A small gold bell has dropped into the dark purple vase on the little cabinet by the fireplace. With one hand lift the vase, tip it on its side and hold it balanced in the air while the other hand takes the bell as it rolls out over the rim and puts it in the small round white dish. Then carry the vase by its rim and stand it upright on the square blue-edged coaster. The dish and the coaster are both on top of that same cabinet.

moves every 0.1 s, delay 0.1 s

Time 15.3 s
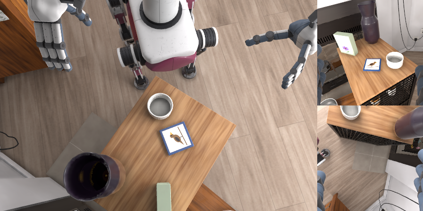C574 R450636330518593468469474409126t500425645i523574647m500574647r477574647e368600379 L574656324417526450455523586126t500576645i523426647m500426647r477426647e612565375

hold
Rt500498499i500503499m500503499r500503499
Rt500490494i500510495m500510495r500510495
Rt500481487i500520489m500520489r500520489
Rt500476482i500523486m500523486r500523486
Rt500480484i500520486m500520486r500520486
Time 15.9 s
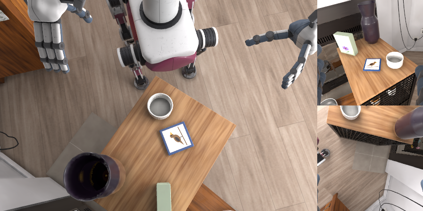C574 R450636330518593467469474409126t500414639i523586641m500586641r477586641e368600379 L574656324417526450455523586126t500576645i523426647m500426647r477426647e612565375

hold
hold
hold
hold
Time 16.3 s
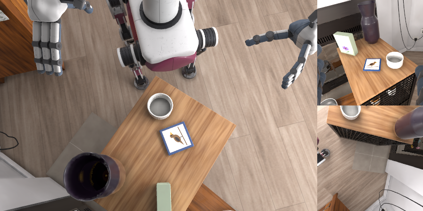C574 R450636330518593467469474409126t500399626i523602629m500602629r477602629e368600379 L574656324417526450455523586126t500576645i523426647m500426647r477426647e612565375

Rt500499499 L500500500i500498499r500498499
Li500490495r500490495
Li500486493r500486493
Li500480489r500480489
Li500485491r500485491
Li500487491r500487491
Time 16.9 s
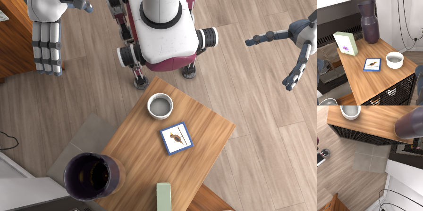C574 R450636330518593467469474409126t500398625i523602629m500602629r477602629e368600379 L574656324417526450455523586126t500576645i523413640m500426647r477413640e612565375

Li500490492r500490492
hold
hold
R501501499 Li500499499r500499499
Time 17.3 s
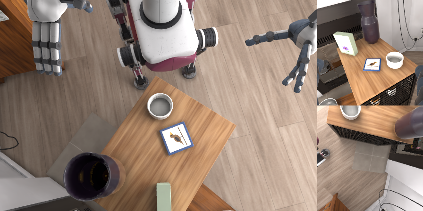C574 R450636330518593467469474409126t500398625i523602629m500602629r477602629e368600379 L574656324417526450455523586126t500576645i523399630m500426647r477399630e612565375

R503503496500500497500
R508506490500501493500
R511510484500503490500
R514515478499504486500
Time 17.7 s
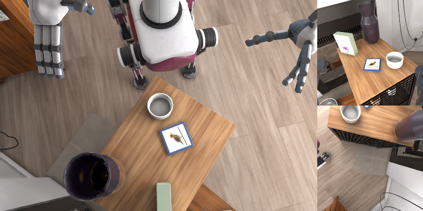C574 R451637328522592467467475409126t500398625i523602629m500602629r477602629e368601380 L574656324417526450455523586126t500576645i523398629m500426647r477398629e612565375

R515519471498504483500
R513522467497505481500
R509525464496506481500
R503528464494507481500
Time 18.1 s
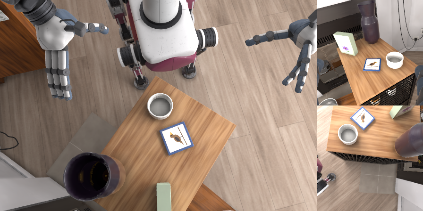C574 R458645317540584464457482412126t500398625i523602629m500602629r477602629e368602380 L574656324417526450455523586126t500576645i523398629m500426647r477398629e612565375

R497530466493508482500
R490531470492508483500
R485531475491506486500
R482530482491505488500
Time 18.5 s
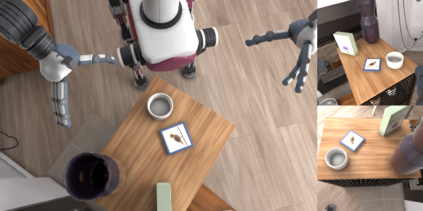C574 R457657302555568452444487418126t500398625i523602629m500602629r477602629e367605383 L574656324417526450455523586126t500576645i523398629m500426647r477398629e612565375

R481527488492504490500
R482523494493503492500
R484518497494502495500
R488513499496502497500
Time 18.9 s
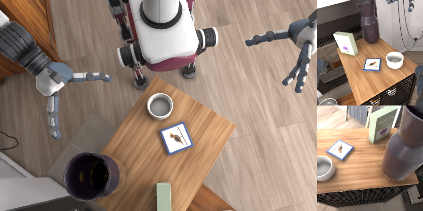C574 R450668296561554442438487423126t500398625i523602629m500602629r477602629e366606385 L574656324417526450455523586126t500576645i523398629m500426647r477398629e612565375

R493507500497501498500
hold
hold
hold
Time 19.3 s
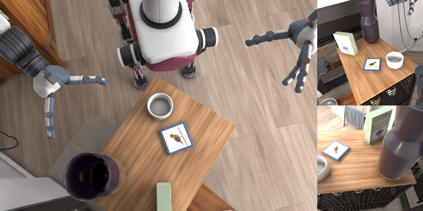C574 R446671296562549438436485424126t500398625i523602629m500602629r477602629e366606387 L574656324417526450455523586126t500576645i523398629m500426647r477398629e612565375

R500501499
R502504496500500497500
R505509492499501493500
R507514486498502489500
R506520481497504486500
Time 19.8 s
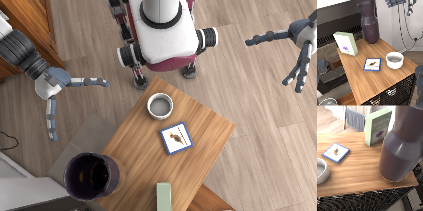C574 R448673295564546438435488425126t500398625i523602629m500602629r477602629e366608384 L574656324417526450455523586126t500576645i523398629m500426647r477398629e612565375

R503526477495507484500
R499530475493509483500
R494532476492512485500
R489531480491513487500e521530477
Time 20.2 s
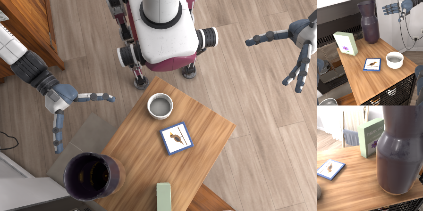C574 R449683285566526430428498431126t500398625i523602629m500602629r477602629e372617374 L574656324417526450455523586126t500576645i523398629m500426647r477398629e612565375

R486529485490514490500e521529480
R486525489490513493500e520527484
R487520493491511496500e516523490
R491513497494508498500e511515494
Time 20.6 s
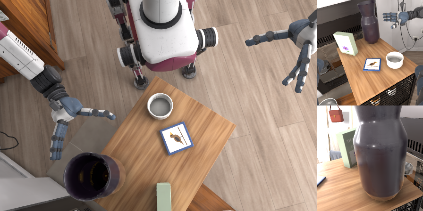C574 R444695278555506417416501445126t500398625i523602629m500602629r477602629e380629366 L574656324417526450455523586126t500576645i523398629m500426647r477398629e612565375

R495506499497504499500
hold
hold
hold
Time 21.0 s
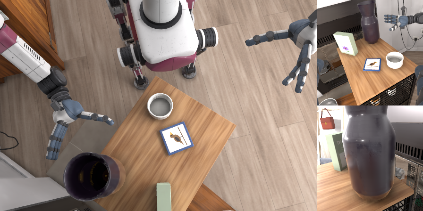C574 R441698277549500413413500451126t500398625i523602629m500602629r477602629e383633364 L574656324417526450455523586126t500576645i523398629m500426647r477398629e612565375

R505500492t500508507i500490505m500490505r500490505 Lt500492500m500509500
R510500483t500512510i500487508m500487508r500487508 Lt500488500m500512500
R516500474t500512510i500488508m500488508r500488508 Lt500489500m500511500
R519500469t500511509i500488508m500488508r500488508 Lt500491499m500511499
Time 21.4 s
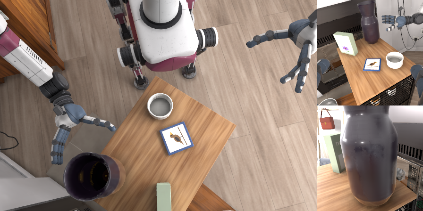C574 R444698272549500413413500451126t500404631i523593635m500593635r477593635e385634362 L574656324417526450455523586114t500567646i523398629m500436647r477398629e612565375

R520499467t500510508i500494504m500494504r500494504 Lt500492500m500511500
R519499468t500509506i500494504m500494504r500494504 Lt500493500m500511500
R516500472t500505504i500495503m500495503r500495503e519508488 Lt500494500m500512500
R513500478t500503502i500498501m500498501r500498501 Lt500493499m500512500
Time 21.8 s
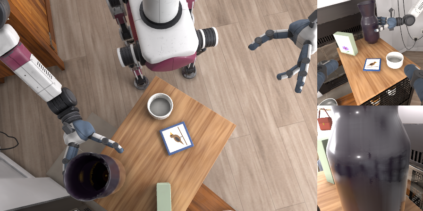C574 R452697259549500413413500451126t500415639i523584640m500584640r477584640e394637354 L574656324417526450455523586093t500559646i523398629m500448647r477398629e612565375

R509500485t500510505i500495503m500495503r500495503 Lt500493499m500512500
R506500490500501500500t500505503i500499501m500499501r500499501 Lt500492499m500512500
Rt500509504i500496502m500496502r500496502 Lt500492500m500512500
Rt500497498i500501500m500501500r500501500 Lt500491500m500512500
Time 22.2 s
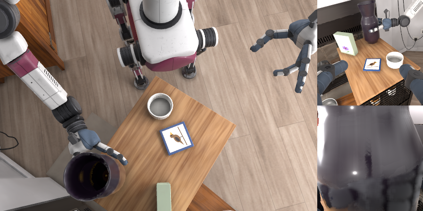C574 R455698253549500413413500451126t500421643i523581643m500581643r477581643e399640351 L574656324417526450455523586071t500551645i523398629m500462647r477398629e612565375

Lt500490500m500512500
Rt500499500i500497502m500497502r500497502 Lt500490500m500511500
R500500500i500494503m500494503r500494503 Lt500490500m500505500
Rt500503502i500494503m500494503r500494503 Lt500488500m500505500
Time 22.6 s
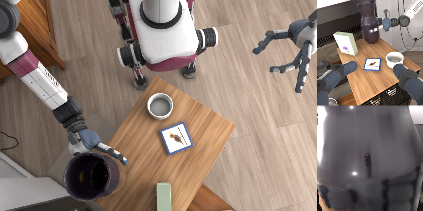C574 R455698253549500413413500451126t500420642i523580644m500580644r477580644e400640351 L574656324417526450455523586048t500541645i523398629m500475647r477398629e612565375

Rt500504502i500494502m500494502r500494502 Lt500488500
Rt500504502 Lt500488500
Ri500497501m500497501r500497501 Lt500498500m500504499
Rt500503501i500494501m500494501r500494501 Lt500491498i500503503m500515495r500503503
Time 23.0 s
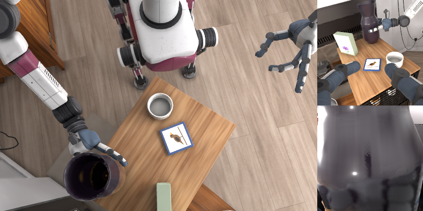C574 R455698253549500413413500451126t500423644i523573646m500573646r477573646e400640351 L574656324417526450455523586032t500529645i523398629m500479647r477398629e612565375

Rt500503500 Lt500495500i500499500m500499500r500499500
Rt500503500i500495500m500495500r500495500 Lt500491498i500502502m500508497r500502502
Rt500505500i500496500m500496500r500496500 Lt500498500i500499499m500492502r500499499
Rt500505500i500496500m500496500r500496500
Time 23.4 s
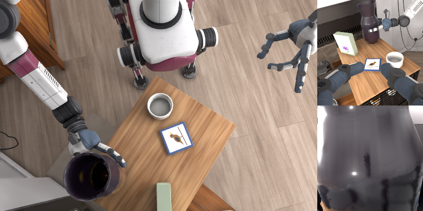C574 R455698253549500413413500451123t500427645i523567647m500567647r477567647e400640351 L574656324417526450455523586019t500523644i523399630m500485645r477399630e612565375

Rt500504502i500498501m500498501r500498501 Lt500501501
Rt500514504i500493502m500493502r500493502 Li500498498r500498498
Rt500525506i500487503m500487503r500487503
Rt500529505i500484503m500484503r500484503
Rt500528504i500483503m500483503r500483503
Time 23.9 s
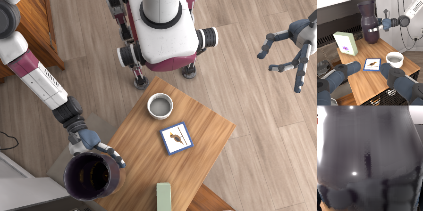C574 R455698253549500413413500451118t500431646i523566647m500566647r477566647e400640351 L574656324417526450455523586027t500523645i523399631m500479646r477399631e612565375

Ri500482503m500482503r500482503
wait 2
R500495500500500501500 L495502500500499500500
R500489500499500502500 L489505500501498500500
R501482501496499504500 L482509499502497501500
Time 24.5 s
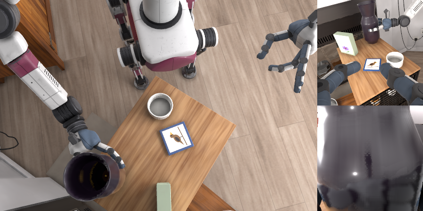C574 R455698253549501413413500451116t500432646i523566647m500566647r477566647e399639351 L573656324417526450455523586027t500523645i523399631m500479646r477399631e612565375

R503477502493498506500 L477510500502497502500
R505477505491498509500 L473513500502496501500
R506478506490497511500 L471513499502495501500
R506479507489497513500 L471514499502495501500
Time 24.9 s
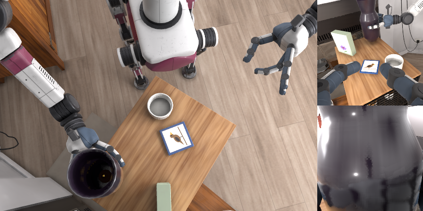C574 R456690254550498414414488450116t500432646i523566647m500566647r477566647e396635351 L564661324419526447450520585027t500523645i523399631m500479646r477399631e610568372

R507481508488496514500 L471513500502496501500
R507483508487496515500 L471514500503496501500
R506485508487496514500e494497504 L471514499503495502500
R507487508487497514500 L471514499502495502500
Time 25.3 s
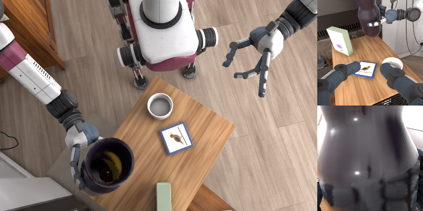C574 R459683257555495417422462450116t500432646i523565647m500565647r477565647e392631352 L551667323423526442445516582027t500523645i523399631m500479646r477399631e606573367

R507490508487497514500 L471514500502495501500
R507492508487496514500 L471513500502495501500
R506494508488496514500i500486502m500485502r500485502 L471513500502496501500
R506494508488497514500 L471513500502496501500
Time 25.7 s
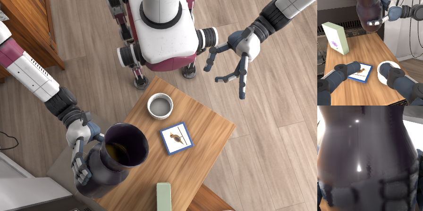C574 R462679260561493421435438456116t500431645i523564648m500564647r477564647e391630353 L539673323426527438438512578027t500523645i523399631m500479646r477399631e601580362

R507494508488497514500 L471514499503495502500
R507493508487496514500 L471514499503495502500
R506494508487496515500 L472513499502495501500
R506494508488496514500 L472512498502496501500
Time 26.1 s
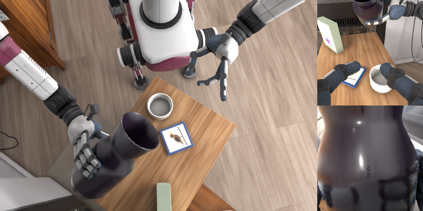C574 R465677264566493425452419466116t500430645i523563648m500564647r477563647e390628354 L527678322430528434433508574027t500523645i523399631m500479646r477399631e594587358

R507494508488497514500 L473511496502496501500
R507493508487497514500 L475509492502496501500
R507493508487496514500e495497503 L477506488502495501500
R506493508488496514500 L480503484502496501500
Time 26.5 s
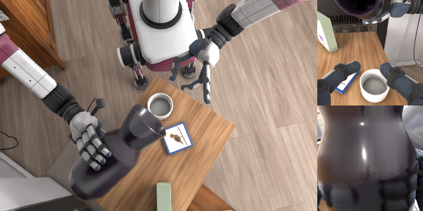C574 R468675267571495430473406480116t500430645i523563648m500563647r477563647e388626354 L515683320434528431429505570027t500523645i523399631m500479646r477399631e586594354

R506494508488497514500 L482500481502496501500
R506493507489497513500 L485499482502496501500e484500497
R505495506491497511500 L486500485502497501500
R503495504493498507500 L490500489501498501500
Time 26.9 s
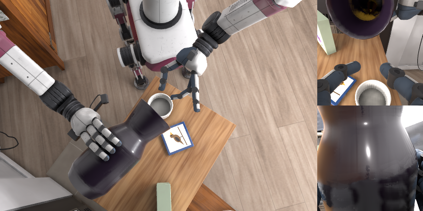C574 R471674270575499434494400495116t500430645i523563648m500563647r477563647e386624355 L507684313438530428425501566027t500523645i523399631m500479646r477399631e580596353

R502497503495499505500 L494500493
R502497502 L498499497500499500500
hold
hold
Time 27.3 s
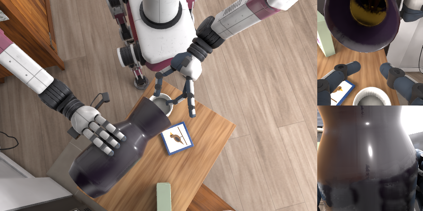C574 R471673271576500435502400502116t500430645i523563648m500563647r477563647e386623356 L504684309439530427423500564027t500523645i523399631m500479646r477399631e577596352

hold
hold
R500498501
hold
L501500501
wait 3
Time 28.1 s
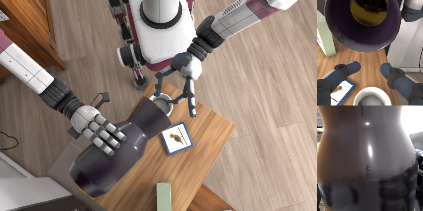C574 R472673271576500435502400502116t500430645i523563648m500563647r477563647e386623356 L504684309439530427423500564027t500523645i523399631m500479646r477399631e577596352

R498496511498500501500 L499500496498505501500
R496493519497500503500 L498500492496510503500
R498491517495500504500 L494500490495508504500
R502488509494500505500 L490499489494503505500
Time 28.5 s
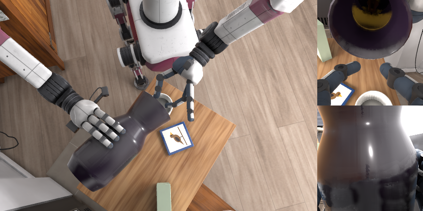C574 R471672276576501435505400505116t500430645i523563648m500563647r477563647e383622358 L504684307432526431429501570027t500523645i523399631m500479646r477399631e579598352

R504487506492499506500 L488499489493500506500
R504485506491499507500t500530505i500488502m500487502r500488502 L490498490491500507500
R506485508490500507500 L493499494490500507500
R507484508490500508500 L496500496490500508500
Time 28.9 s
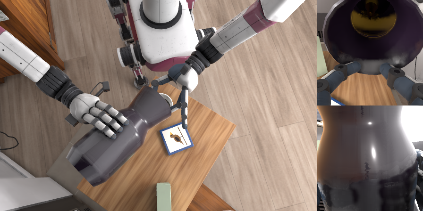C574 R472667279577501436514402516116t500430645i523563648m500563647r477563647e381620360 L499683302430512430430502571027t500523645i523399631m500479646r477399631e577606352

R508484509489500508500 L498501499489500509500
R508483510489500508500 L500501501489500509500
R509484511489500508500 L501502503489500509500
R509485511489499508500e496500506 L502502502489500509500m500500501
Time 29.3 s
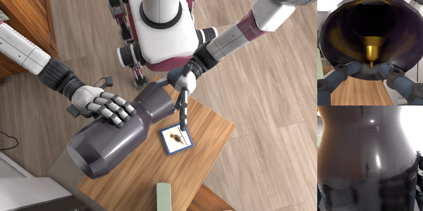C574 R475661283576500435526409531116t500430645i523563648m500563647r477563647e379618363 L498683302429492430429504571026t500522645i523399631m500479646r477399631e577617353

R509487511490499508500 L502503502489499508500
R509488511491500507500 L501503502490499508500
R507490509492500505500 L500502502492500506500
R505493507495500503500 L500501501495500504500
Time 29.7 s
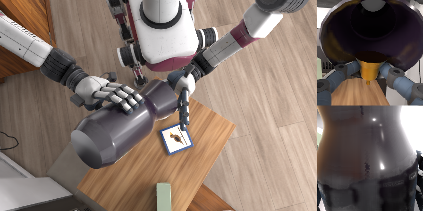C574 R479656287576500436537418543116t500430645i523563648m500563647r477563647e377618365 L499684303432473432428505569026t500523645i523399631m500479647r477399631e575629356

R503496504498500501500 L500501501497500502500
R502497502499500500500
R501498501 Lm500500499
hold
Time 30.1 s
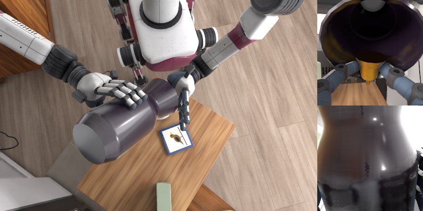C574 R480655288576500436539421546116t500430645i523563648m500563647r477563647e377618365 L499684303433468433428506569026t500523645i523399631m500479647r477399631e573633357

Li500498498m500503499r500498498
Lt500494498i500500499m500511497r500500499
Lt500488496i500503502m500519493r500503502
Lt500485494i500506504m500522491r500506504
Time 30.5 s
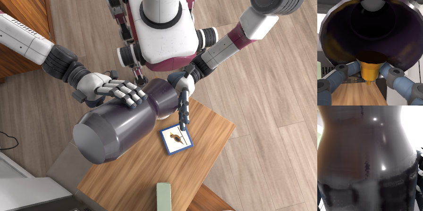C574 R480655288577500436539421546116t500430645i523563648m500563647r477563647e377618365 L499684303433469433428506569023t500522645i523401632m500481646r477401632e573633357

L500499500t500490497i500506505m500514495r500506505
Lt500494499i500504503m500508498r500504503
Li500502501r500502501
Li500502501r500502501
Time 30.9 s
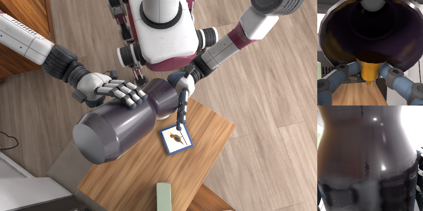C574 R480655288577500436539420546116t500430645i523563648m500563647r477563647e377618365 L499684303433469433428506569023t500521644i523409639m500481646r477409639e573633357

Li500502501m500509497r500502501
Li500505503r500505503
hold
L499500500
Li500503502r500503502
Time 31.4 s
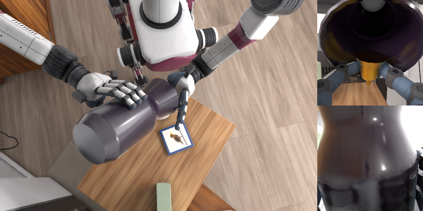C574 R480655288577500436539420546116t500430645i523563648m500563647r477563647e377618365 L499684303433469433428506569023t500521645i523414641m500481646r477414641e574633357

hold
hold
R498500497502500498500 L502498502
R494502493505500496500 L504497505501500500500i500499499r500499499
